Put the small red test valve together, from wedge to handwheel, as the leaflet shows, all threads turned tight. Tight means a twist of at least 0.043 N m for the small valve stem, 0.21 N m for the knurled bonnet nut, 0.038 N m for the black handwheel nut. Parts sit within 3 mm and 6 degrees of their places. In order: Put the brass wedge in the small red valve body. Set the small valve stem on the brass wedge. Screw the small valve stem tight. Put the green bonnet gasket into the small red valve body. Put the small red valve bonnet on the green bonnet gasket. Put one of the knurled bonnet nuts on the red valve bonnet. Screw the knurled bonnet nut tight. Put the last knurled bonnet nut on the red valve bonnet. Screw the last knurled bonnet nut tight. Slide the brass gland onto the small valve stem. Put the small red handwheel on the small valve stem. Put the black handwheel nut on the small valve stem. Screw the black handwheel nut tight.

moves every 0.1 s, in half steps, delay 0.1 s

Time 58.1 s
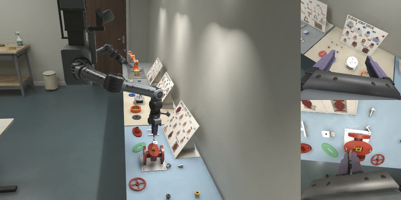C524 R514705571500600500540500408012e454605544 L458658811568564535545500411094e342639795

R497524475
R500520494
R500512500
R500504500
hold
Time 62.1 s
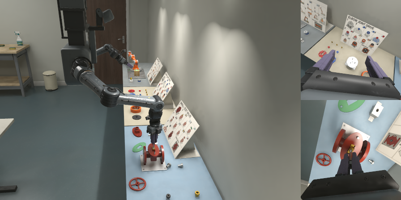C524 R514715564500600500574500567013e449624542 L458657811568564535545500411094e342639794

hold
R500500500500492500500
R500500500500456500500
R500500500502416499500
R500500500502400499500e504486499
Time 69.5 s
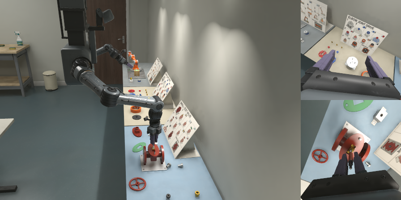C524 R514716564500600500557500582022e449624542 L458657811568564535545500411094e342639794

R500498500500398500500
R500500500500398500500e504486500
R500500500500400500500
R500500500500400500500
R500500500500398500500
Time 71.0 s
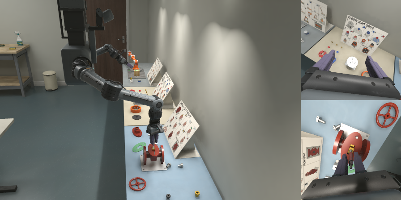C524 R514716564500600500427500432022e452614542 L458657811568564535545500411094e342639794

R500500500500398500500
R500500500500398500500
R500500500500400500500e505484502
R501500502500398500500
R500498500502398499500
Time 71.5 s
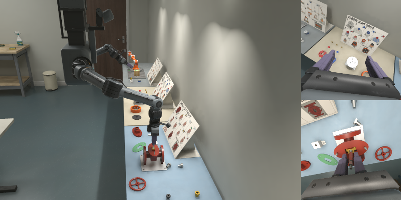C524 R514716564500600500516500401022e453611543 L458658811568564535545500411094e342639794

R499500498500398500500
R499500498500400500500
R499500503500406500500e507480506
R501500502500442500500
R500500500
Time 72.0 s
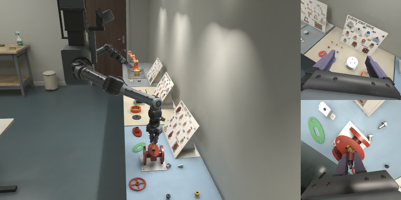C524 R514715564500600500590500457022e454607544 L458657811568564535545500411094e342639795

R500500500500498500500
R500500500500500500478
hold
R500500500
hold
hold
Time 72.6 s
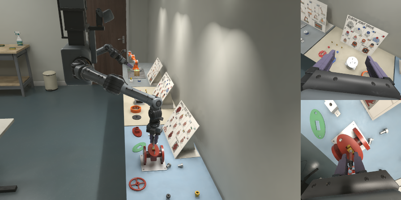C524 R514716565500600500593500464022e455606544 L458657811568564535545500411094e342639794

hold
hold
hold
R500500500500544500500
R500500500500586500500
R500500500500600500500
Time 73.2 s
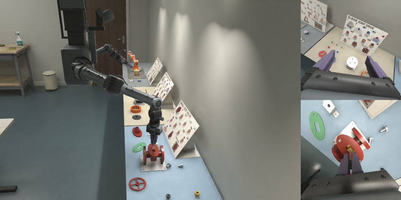C524 R514716565500600500587500452012e454607544 L458657811568564535545500411094e342639794

R500500500500600500500
R500500500500600500500
R500500500500602500500
R500500500500602500500
R500500500500600500500e497504499
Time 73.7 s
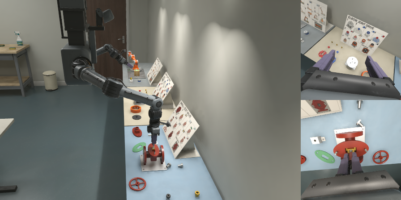C524 R514716565500600500510500400012e453612543 L458657811568564535545500411094e342639794

R500500500500600500500
R500500500500600500500
R500500500500600500500
R500500500500602500500
R500500500500602500500
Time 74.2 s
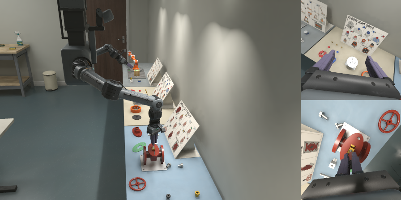C524 R514716564500600500423500436012e452615542 L458657811568564535545500411094e342639794

R500500500500600500500
R500500500500600500500
R500500500500602500500e496508500
R500500500500602500500
R500500500500600500500
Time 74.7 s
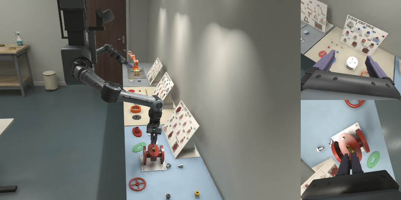C524 R514716564500600499404500528012e451618542 L458657811568564535545500411094e342639794

R501500502500600500500
R500500500500602500500e497506499
R500500500502602499500
R500500500502600499500
R501500502500600500500
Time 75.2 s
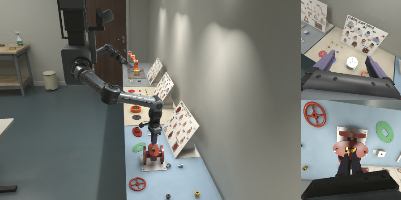C524 R514716564500600500470500595012e450621542 L458658811568564535545500411094e342639794

R503500501500602500500
R502500499500602500500
R500500500500594500510e497502499
R500500500500556500500
R500500500500518500500
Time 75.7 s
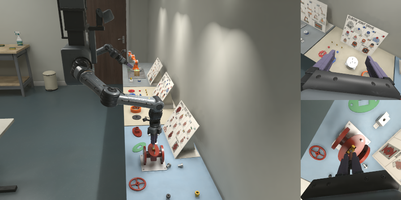C524 R514716564500600500561500580012e449624542 L458657811568564535545500411094e342639795

hold
R500500500500492500500
R500500500500456500500
R500498500502418499500
R500498500502400499500
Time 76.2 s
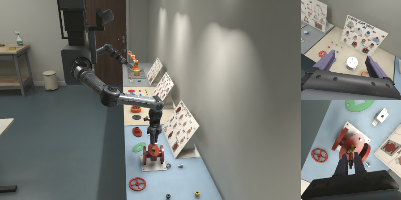C524 R514716564499600500555500583022e449623542 L458657811568564535545500411094e342639795

R500500500500398500500
R500500500500398500500
R500500500500398500500e504486500
R500500500500398500500
R502500499499398498500
